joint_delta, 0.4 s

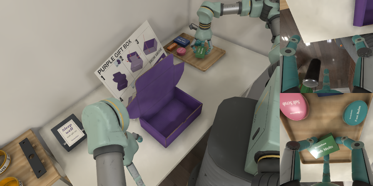R joints 117 80 -120 97 -118 103 -52, 407 -525 39, 0 0 -100, -81 -59 0, 54, tips 0 -36 146, 30 17 146, -30 18 146. L joints 130 53 -105 108 -105 123 -79, 418 285 237, 0 0 -100, 0 -100 0, 142, tips 0 82 147, 71 -41 147, -71 -41 147. Torso joints 262. Base. Camera 225 422 798, 38 -53 -76, -89 -45 -13

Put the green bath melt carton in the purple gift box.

R504432540508509544703485t500508498i490494497m509493497 B500500500
